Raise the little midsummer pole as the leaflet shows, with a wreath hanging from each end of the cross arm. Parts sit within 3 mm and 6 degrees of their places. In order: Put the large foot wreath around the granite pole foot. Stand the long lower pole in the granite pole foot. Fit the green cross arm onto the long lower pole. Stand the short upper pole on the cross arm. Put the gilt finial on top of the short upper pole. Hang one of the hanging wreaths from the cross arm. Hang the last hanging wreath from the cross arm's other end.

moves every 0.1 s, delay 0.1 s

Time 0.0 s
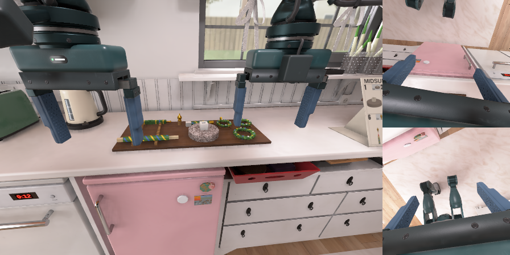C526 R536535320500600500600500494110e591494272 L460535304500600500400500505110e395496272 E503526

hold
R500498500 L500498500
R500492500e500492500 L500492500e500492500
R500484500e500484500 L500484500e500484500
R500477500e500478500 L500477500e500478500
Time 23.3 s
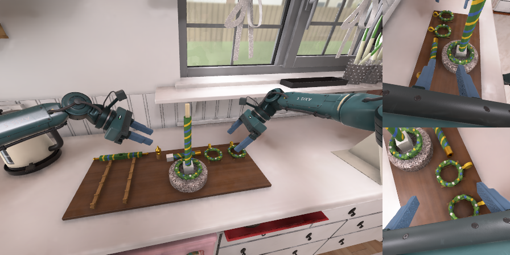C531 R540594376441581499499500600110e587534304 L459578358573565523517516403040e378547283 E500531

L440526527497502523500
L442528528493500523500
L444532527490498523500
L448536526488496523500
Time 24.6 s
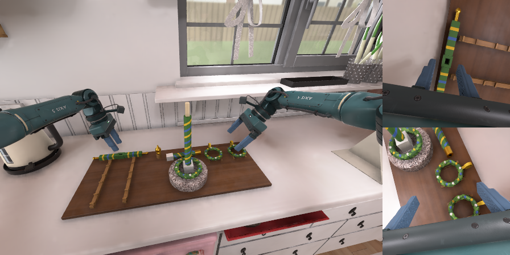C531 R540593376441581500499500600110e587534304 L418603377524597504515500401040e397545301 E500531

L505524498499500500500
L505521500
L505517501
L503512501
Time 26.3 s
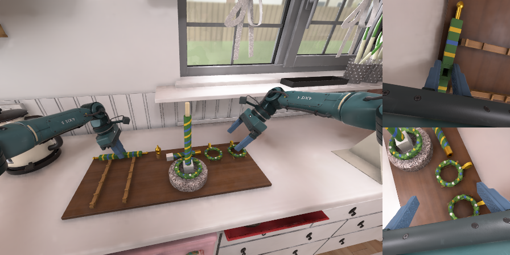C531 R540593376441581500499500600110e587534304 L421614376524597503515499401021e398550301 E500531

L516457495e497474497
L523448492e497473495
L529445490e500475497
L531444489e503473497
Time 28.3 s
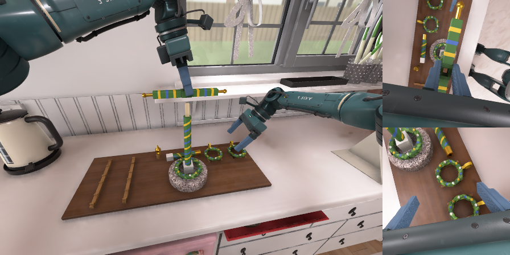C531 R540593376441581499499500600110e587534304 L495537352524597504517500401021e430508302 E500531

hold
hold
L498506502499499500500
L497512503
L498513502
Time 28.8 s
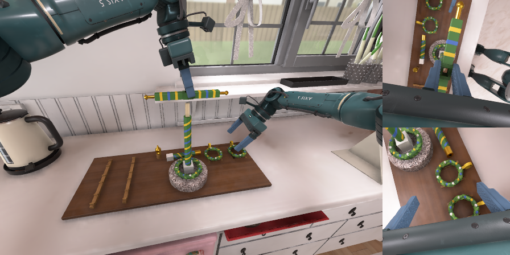C531 R540593376441581500499500600110e587534304 L495538352524597504517500401021e430509302 E500531

L499511500
L499512500
L499516500
L499518500
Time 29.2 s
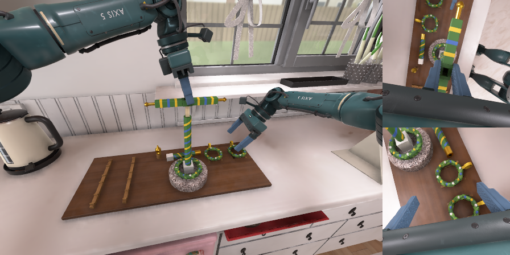C531 R540593376441581500499500600110e587534304 L494543353524597504518500402021e428511303 E500531

L500518500
L500513500
L500509500
L500505500
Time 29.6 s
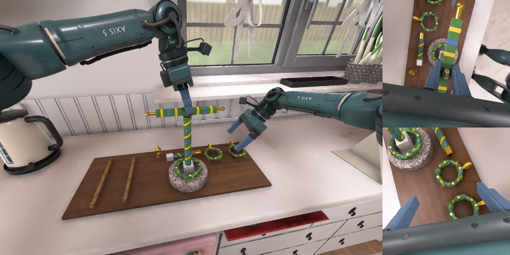C531 R540593376441581500499500600110e587534304 L494550353524597504518499402021e425514304 E500531

hold
hold
L500501500500500500519
hold
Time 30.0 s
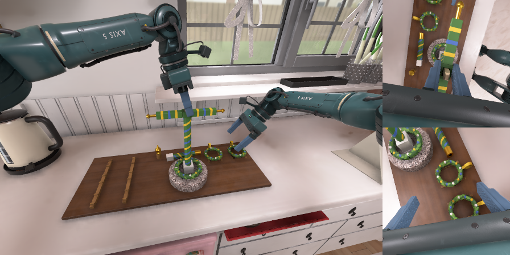C531 R540593376441581500499500600110e587534304 L494552353524597504518500402021e425515304 E500531

hold
hold
L498493500
L496483499
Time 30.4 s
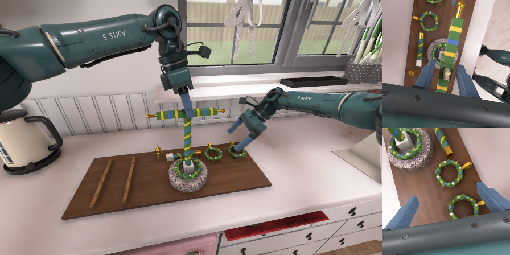C531 R540593376441581500499500600110e587534304 L494552353524597504518500402040e425515304 E500531

L494471500
L493462502
L492454507500500499500
L491448514500500498500
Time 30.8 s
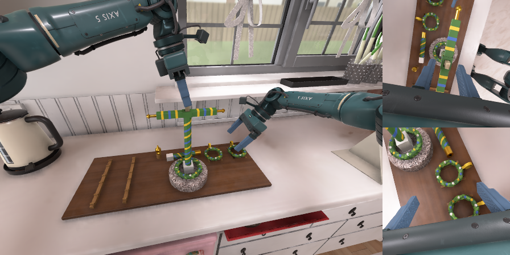C531 R540593376441581500499500600110e587534304 L492541353524597504518500402040e426511303 E500531

L490461523501500495500
L490494533502499491500
L491528536503499488500
L493549532503499486500
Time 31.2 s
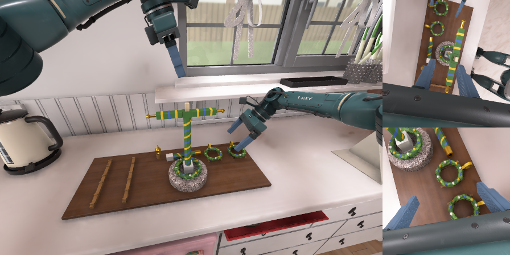C531 R540593376441581500499500600110e587534305 L488527362531595505518499402040e435508303 E500531

L496557523503499485500e456536509
L499559517503499484500e458537506
L499560514503499485500e463540503
L500562513503499485500
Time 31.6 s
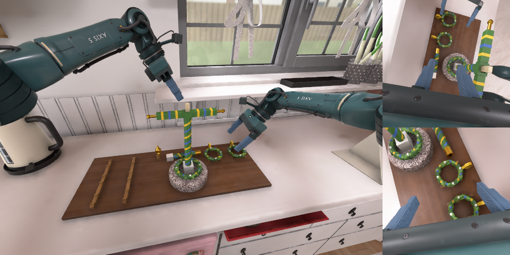C531 R540594376441581500499500600110e587534304 L486549372550586509519500402040e420523307 E500531

L500560512503499486500
L500558510503499488500
L499551508502499491500
L499539506501499494500
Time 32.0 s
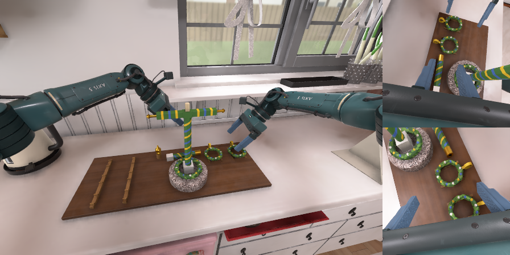C531 R540594376441581500499500600110e587534304 L486574377565574513520500402040e410541307 E500531

L500525504
L500511501
hold
hold
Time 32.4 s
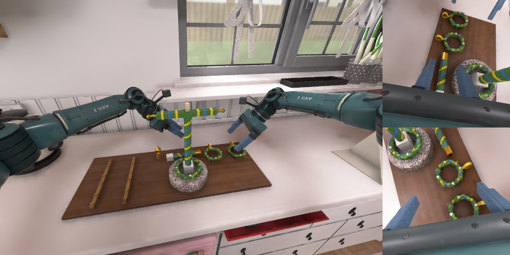C531 R540594376441581500499500600110e587534304 L486586379569571515521500402040e409549307 E500531

hold
B500500504
B500500517
L500500500 B500500535
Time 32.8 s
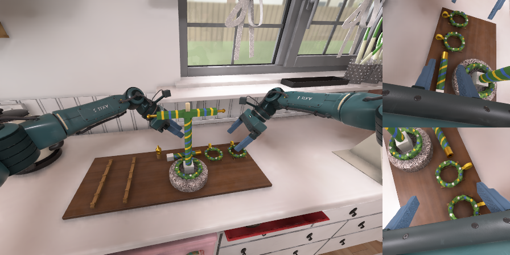C531 R540594376441581500499500600110e587534304 L486586379569571515521500402040e409549308 E500531

B500500551
B500500559
L500500500 B500500558
B500500547
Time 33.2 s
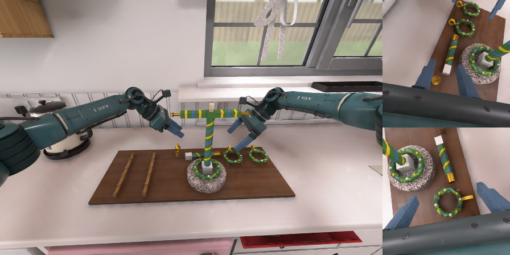C531 R540594376441581499499500600110e589534302 L486586379569571515521500402040e410549309 E500531

B500500529
hold
hold
hold
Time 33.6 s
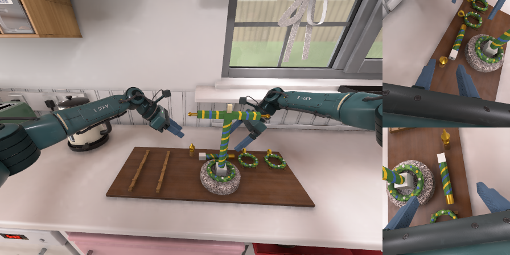C531 R540594376441581499499500600110e587534305 L486586379569571515521500402040e408549307 E500531

hold
hold
R499505500500500500460
R497510499500500500460
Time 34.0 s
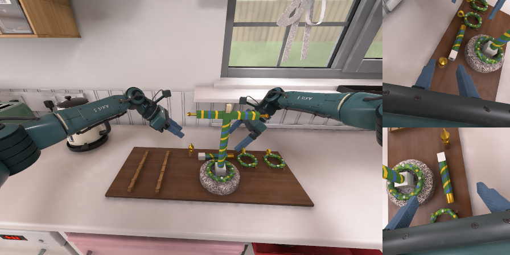C531 R540594376441581500499500600110e587534304 L486586379569571515521500402040e409549307 E500531

R496513499500500500460
R496512500500500500460
R496512500500500500460
R496512500500500500460
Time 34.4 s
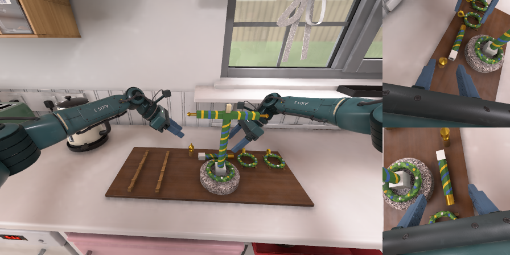C531 R538599376441581499499500600075e587536305 L486586379569571515521500402040e409549307 E500531

R496512499500500500463
R496512499
R496513499
R495513500
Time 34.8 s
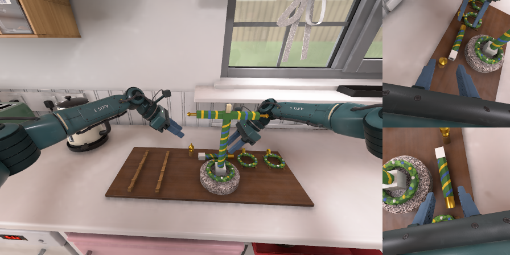C531 R537604375441581499499500600039e586538306 L486586379569571515521500402040e409549307 E500531

R494512500
R493512500
R493511500
R493510500
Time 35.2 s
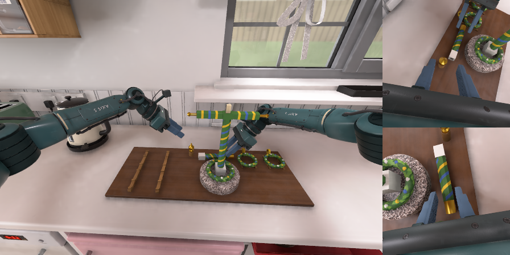C531 R534609375441581499499500600033e585541307 L486586379569571515521500402040e409549307 E500531

R493510500
R493510500
R494508500
R496506500
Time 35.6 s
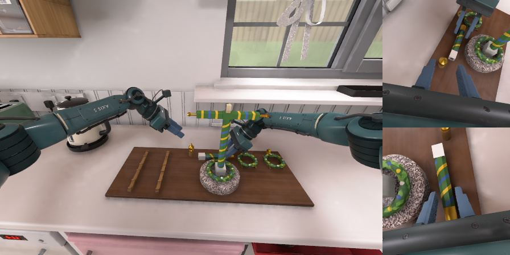C531 R531613375441581499499500600033e583543308 L486586379569571515521500402040e409549307 E500531

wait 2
R500500500
hold
R500500500500500500467
hold
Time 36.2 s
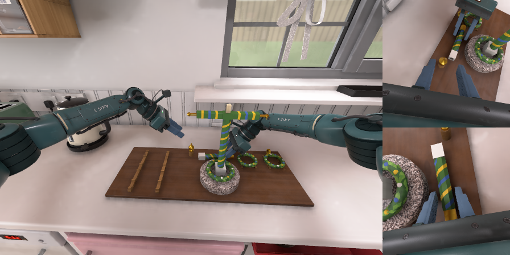C531 R530614375441581499499500600033e582544308 L486586379569571515521500402040e409549307 E500531

hold
hold
R500498500
R502486500503498500500
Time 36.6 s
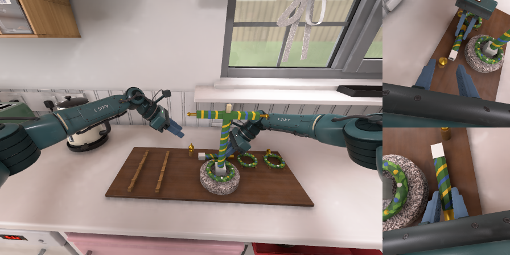C531 R530614375441581499499500600021e582544308 L486586379569571515521500402040e409549307 E500531

R506471501506495500500
R516458502512490501500
R527451502517486502500
R535448502521483501500
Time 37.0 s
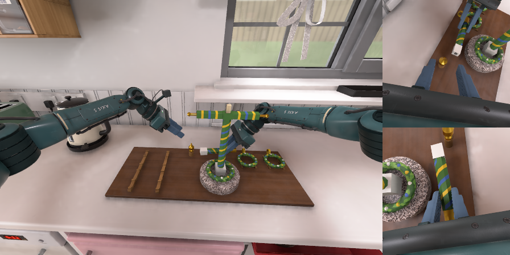C531 R533604376441581502492491599021e586539306 L486586379569571515521500402040e409549307 E500531

R538448502523482500500
R538449502525481499500e526483478
R539450502527481499500e524485479
R539449501528480498500
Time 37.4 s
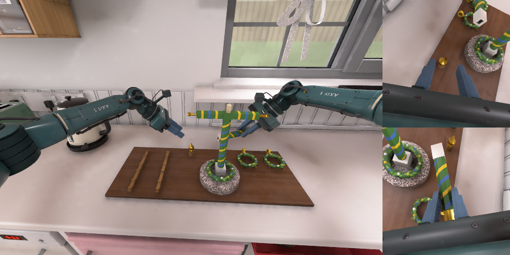C531 R548583376438578513468460586021e599531297 L486586379569571515521500402040e409549307 E500531

R536449500529480497500
R532448499530480496500
R529448497531480495500
R523448495531480495500
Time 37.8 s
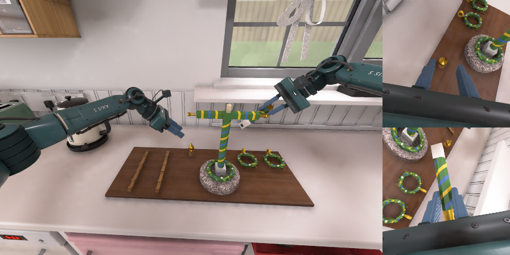C531 R564561376436572526445433550021e607527288 L486586379569571515521500402040e409549307 E500531

R517448493530480494500
R509450490529480494500
R501450487529479493500
R490454485529477492500e503491491
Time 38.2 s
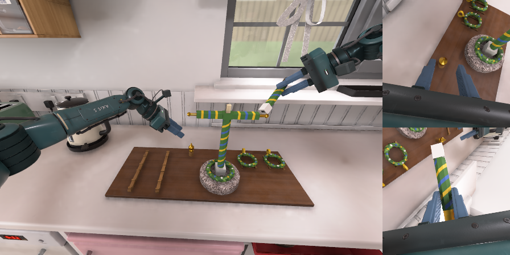C531 R571540373432564537432427500021e612525281 L486586379569571515521500402040e409549307 E500531

R481459483528476491500e500490495
R471465482526475491500e497491498
R465471481525474491500
R460477480523473491500
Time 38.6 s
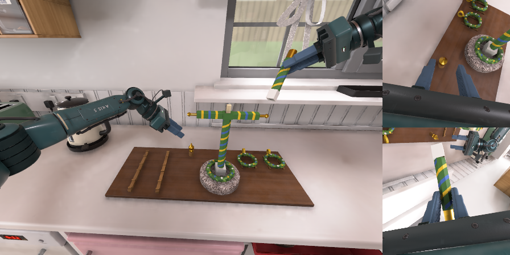C531 R564522367427557537432446450021e612521279 L486586379569571515521500402040e409549307 E500531

R456482480523472490500
R452486480522472491500
R449490480520472492500
R447495479518471495500
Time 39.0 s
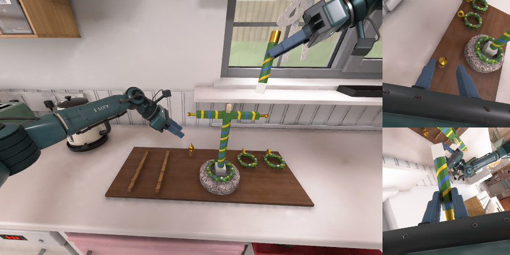C531 R546514359422558526455478414021e608519282 L486586379569571515521500402040e409549307 E500531

R447500480516472496500e481496516
R458506484509480498500
R472508489503488499500
R487507495
